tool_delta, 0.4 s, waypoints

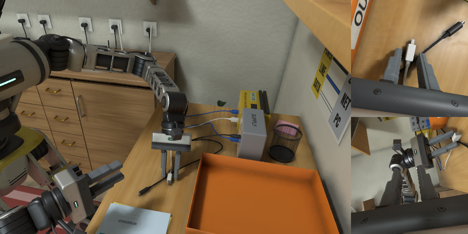R -129 412 402, 74 0 67, 0 100 0, 26. L -10 533 515, -5 89 -45, -99 0 12, 25. Base. Camera 552, 1 55 84, 100 -1 0

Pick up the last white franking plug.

R499501500 L500500500500500500475 B500500499
